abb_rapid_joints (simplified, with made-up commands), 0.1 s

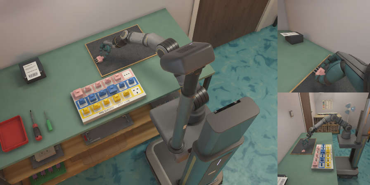R joints -10 47 8 75 52 27 -30, 613 266 97, -14 53 -84, 97 25 0, 16, tips 13 19 105, 13 59 105, 5 36 62. Torso joints 486. Base. Camera -456 517 1415, 48 -21 -85, -44 -90 -3
MoveAbsJ [-10.2,46.9,7.5,74.9,52.1,27.3,-30.4], v10, fine, tool0;
g_MoveTo 15.9;
Set_thumb [12.5,19.3,104.6];
Set_index [13.2,59.4,105.5];
Set_middle [5.4,36.0,62.1];
Set_torso [485.7];
Set_base [0.0,0.0,0.0];

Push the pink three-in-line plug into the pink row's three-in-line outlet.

MoveAbsJ [4.9,54.7,20.8,73.8,68.0,24.7,-43.2], v800, fine, tool0;
g_MoveTo 16.1;
Set_thumb [12.4,19.1,104.5];
Set_index [13.2,59.2,105.5];
Set_middle [5.3,36.1,62.2];
Set_base [0.0,-0.1,0.0];
